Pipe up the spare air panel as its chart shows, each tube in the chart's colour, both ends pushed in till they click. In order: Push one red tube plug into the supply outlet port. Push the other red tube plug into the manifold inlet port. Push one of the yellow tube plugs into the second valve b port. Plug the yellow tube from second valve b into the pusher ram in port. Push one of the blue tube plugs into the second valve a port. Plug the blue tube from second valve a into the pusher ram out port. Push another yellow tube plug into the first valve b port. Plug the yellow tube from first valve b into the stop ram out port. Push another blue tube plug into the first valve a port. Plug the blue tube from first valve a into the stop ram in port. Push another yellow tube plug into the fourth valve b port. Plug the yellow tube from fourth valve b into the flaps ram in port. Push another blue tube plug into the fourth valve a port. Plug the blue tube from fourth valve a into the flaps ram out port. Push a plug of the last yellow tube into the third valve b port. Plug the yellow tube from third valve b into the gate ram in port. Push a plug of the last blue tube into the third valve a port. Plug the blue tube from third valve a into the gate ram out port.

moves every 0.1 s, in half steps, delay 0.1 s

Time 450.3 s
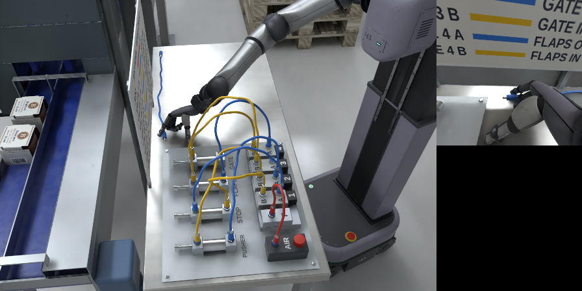C547 R465721466476573436407500536059t513490603i513588604m506537562r491534556e545672543

R558498503e517518539
R556496502
R539486500
R519474499
R505466499
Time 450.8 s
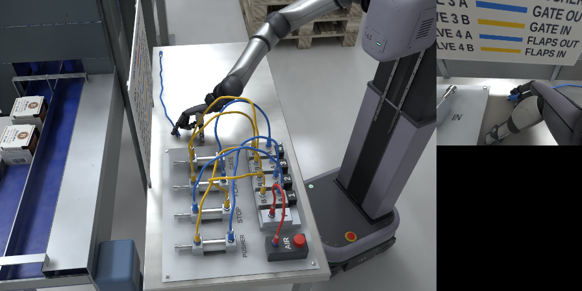C547 R474719467476573436407500536059t513490603i513588604m506537562r491534556e547674549

R498464499
R498474499
hold
hold
R501496498
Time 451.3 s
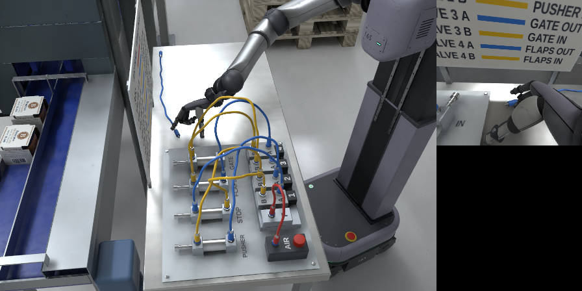C547 R474715467476573436407500536059t513490603i513588604m506537562r491534556e546672550

hold
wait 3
Re490486501
Re480468502
Re473452503
Re469444501
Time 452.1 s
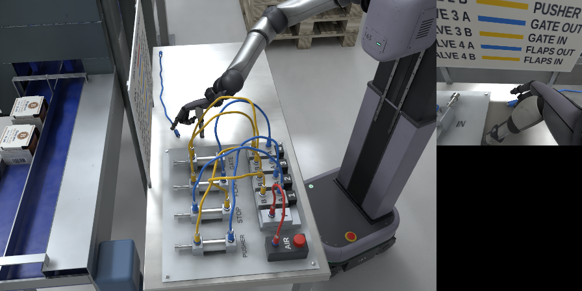C547 R474714467476573436407500536059t513490603i513588604m506537562r491534556e543668550

Re470442496
Re470440492
Re474440490
Re476440486
Re478440483
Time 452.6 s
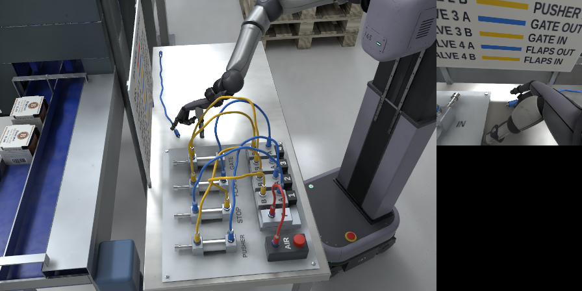C547 R474714467476573436407500536059t513490603i513588604m506537562r491534556e538656549

R499498502502496501500t500508500i500493501e480444482
R495498504504490500500t500513496i500488495e487454490
R492498507507482500500t500514490i500487491
R491498508507478500500t500512487i500489486
R491498508507474500500t500510490i500491491
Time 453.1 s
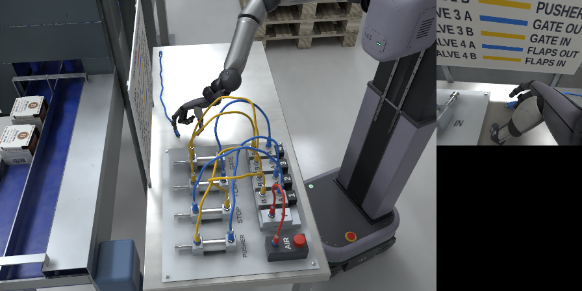C547 R472715468480575436404499528035t513506596i513572596m506537562r491534556e535648547

R491498508507474500500t501511495i501490496
R491498508509474501500t501510498i501490499
R489498507509474501500t501505499i501494499
R489498507509474501500i501495500
R491500508507474500500
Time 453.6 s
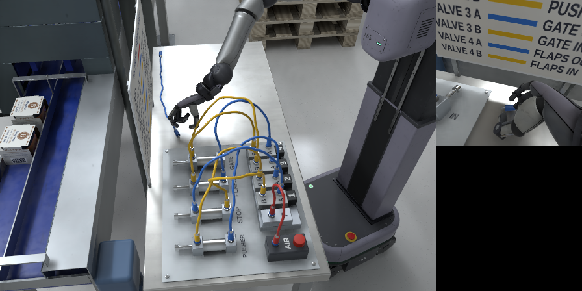C547 R470715470492578438401498511018t514518590i514560591m506537562r491534556e534644548

R491498508507476500500i500498500
R491498508507476500500t500503500
R489498507507476500500t499500500i500499499
R489498507508474502500t500503499i501496498m500500499r500500499
R489498507508474502500t500501500i500499500m499500500r501500500
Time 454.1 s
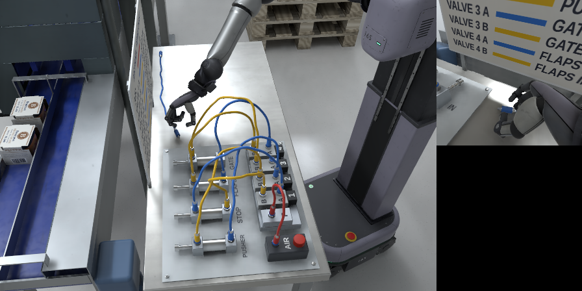C547 R468715471503581441400498493015t514519590i514556591m506537562r491534556e534639544

R489498507509474501500t500504499i500497499m500500499r500500499
R489496507507476500500t500501501i499503501m500500501r500500501
R489496507507476500500
R488498509509476501500
R488498509509474501500
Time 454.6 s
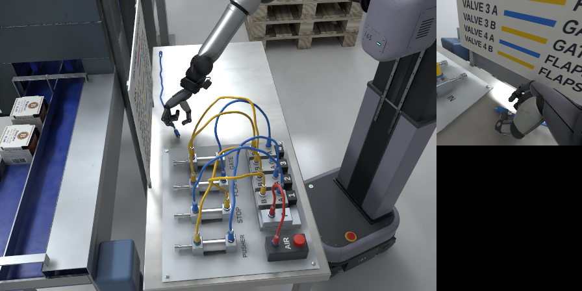C547 R466715473512584447403499476013t514521591i514558591m505537563r491534556e533635535

R491498508509474501500
R492498507507474500500r500500499
R493498505506480501500
R496498502
R500498500502494501500
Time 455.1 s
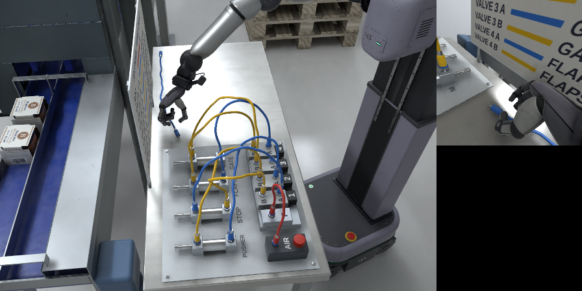C547 R464716475520586454408500461014t514521591i514558591m505537563r491534555e534639530

hold
hold
hold
R505508491502502501500t500501500
R509518484502504501500t500503499i500497499m500500499
R509530480t500502500i500498500
